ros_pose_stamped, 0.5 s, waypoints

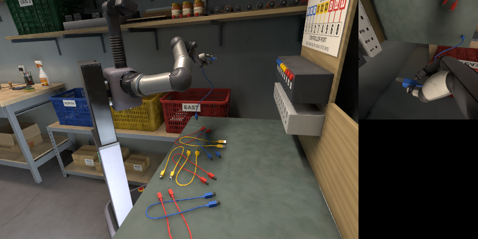R 475 -214 382, 99 -15 4, 5 6 -100, 3, tips 12 27 104, 14 48 105, 6 38 53, -8 36 47. Base. Camera -208 -1116 521, 42 82 -39, 87 -48 -7
pose: {position: {x: 0.4753, y: -0.2136, z: 0.3816}, orientation: {x: -0.433, y: 0.541, z: -0.532, w: 0.487}}
gripper: {position: 0.0033}
thumb: {thumb_x: 0.0125, thumb_y: 0.0271, thumb_z: 0.1040}
index: {index_x: 0.0141, index_y: 0.0481, index_z: 0.1054}
middle: {middle_x: 0.0055, middle_y: 0.0379, middle_z: 0.0526}
ring: {ring_x: -0.0084, ring_y: 0.0362, ring_z: 0.0466}
base: {forward: 0.0000, left: 0.0000, turn_left: 0.000}

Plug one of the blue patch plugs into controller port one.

pose: {position: {x: 0.5581, y: -0.2678, z: 0.3262}, orientation: {x: -0.433, y: 0.541, z: -0.532, w: 0.487}}
gripper: {position: 0.0000}
thumb: {thumb_x: 0.0147, thumb_y: 0.0454, thumb_z: 0.0975}
index: {index_x: 0.0167, index_y: 0.0289, index_z: 0.0970}
middle: {middle_x: 0.0055, middle_y: 0.0380, middle_z: 0.0526}
ring: {ring_x: -0.0084, ring_y: 0.0362, ring_z: 0.0465}
